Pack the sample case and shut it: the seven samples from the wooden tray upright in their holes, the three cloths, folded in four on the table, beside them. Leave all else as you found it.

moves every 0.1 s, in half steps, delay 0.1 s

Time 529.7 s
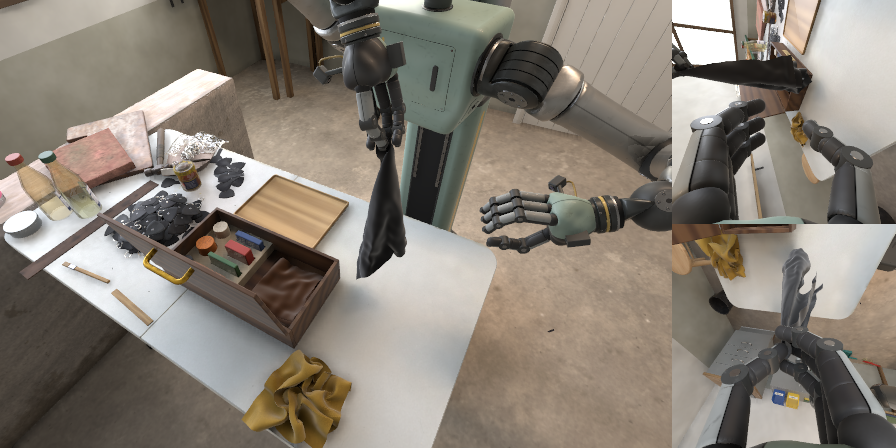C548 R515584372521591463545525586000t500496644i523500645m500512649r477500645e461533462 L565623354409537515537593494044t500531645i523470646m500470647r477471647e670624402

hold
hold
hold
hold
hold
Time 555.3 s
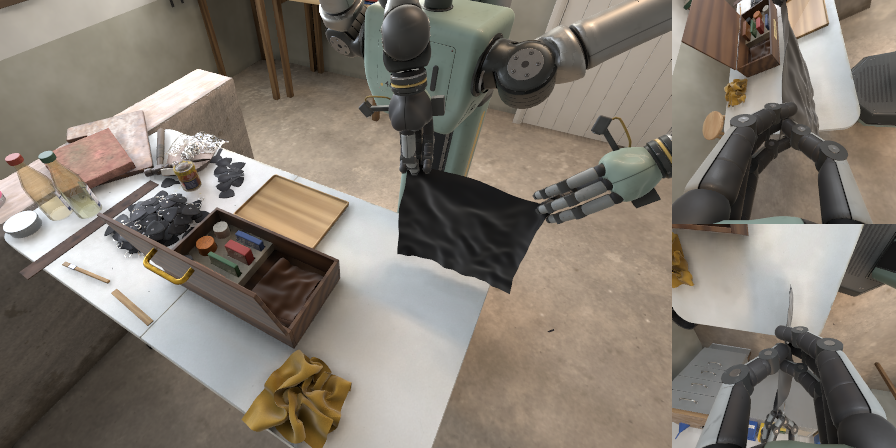C548 R533612386514597480536514592000t500496644i523500645m500512649r477500645e485517468 L586612356427568509553547571000t500506645i523505644m500492649r477505644e669544426

R491526489499500496500 L491524489499500498500e507518471
R486524483 L486524483
R484522478499502498500 L484522478499500496500
R482522476499502496500 L484522476
R480524475 L483522474
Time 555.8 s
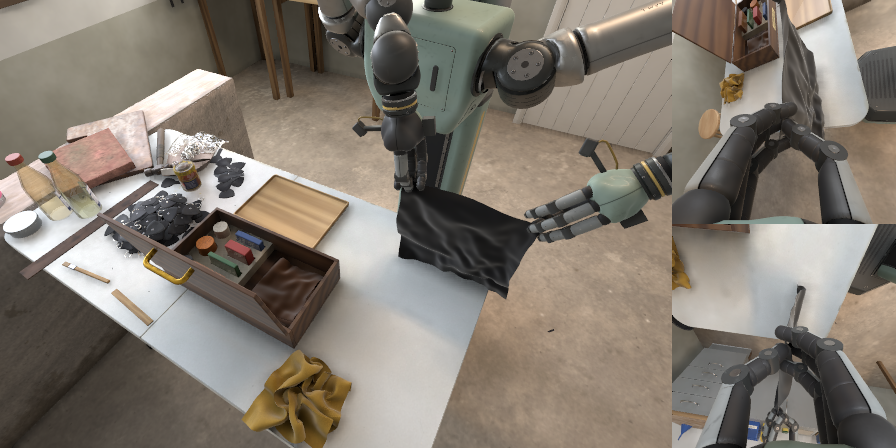C548 R530619381516597480537513592000t500496644i523500645m500512649r477500645e483521463 L583619351429570509554546571000t500506645i523505644m500492649r477505644e671549418

R482524476499500498500 L482520476499500498500
R485522479499500496500 L484520476
R485522481501502496500 L485520481499500496500
R485522481 L485520481502502494500
R485522481501502498500 L485522481502502494500
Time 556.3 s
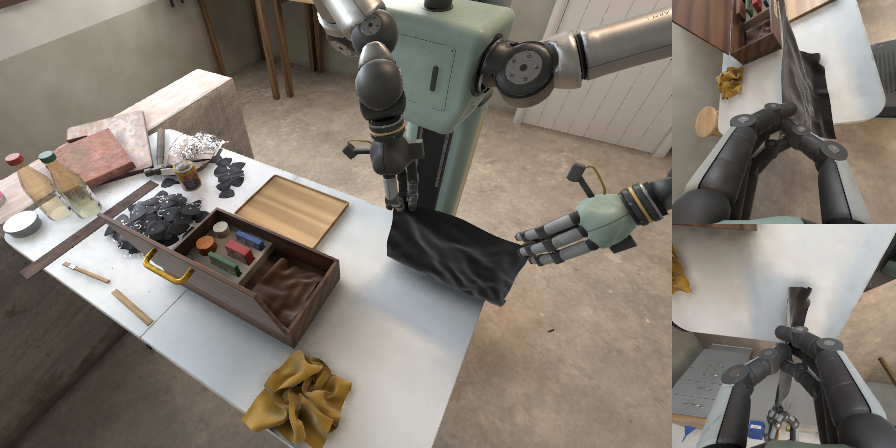C548 R525625374519596480538511592000t500496644i523500645m500512649r477500645e480526457 L579626344431572510556544570000t500506645i523505644m500492649r477505644e669551407

R487522481503502497500 L485522481502502494500
R487522481503502497500 L487520481502502494500
R485524479 L485520479502502494500
R485522481501502498500 L485520481500502494500
R485522481503502497500e503520478 L485520481500502494500
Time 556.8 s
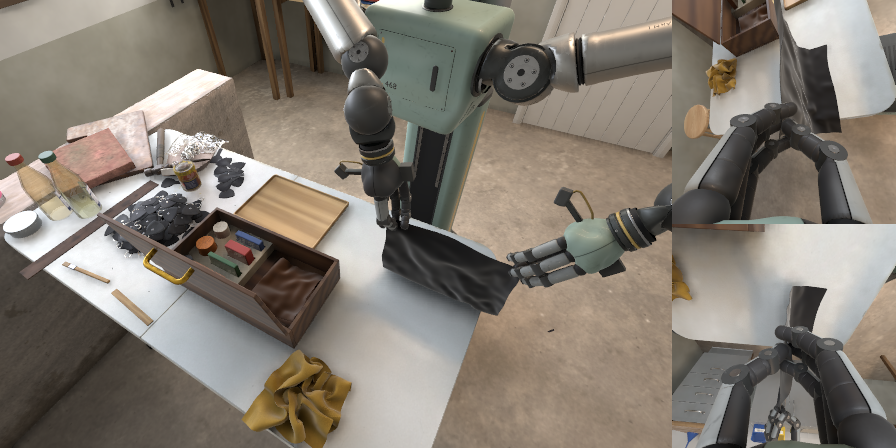C548 R521632368521596482539508592000t500496644i523500645m500512649r477500645e479532451 L575632338436575513560539570000t500506644i523505644m500492649r477505644e665553395

R485522481503502497500 L485520481502502494500
R485522481 L485522479502502494500
R485522479501502498500 L485522479502502494500
R485522479501502496500 L485520481502502494500
R485522481503502497500e489540476 L485520481502502494500
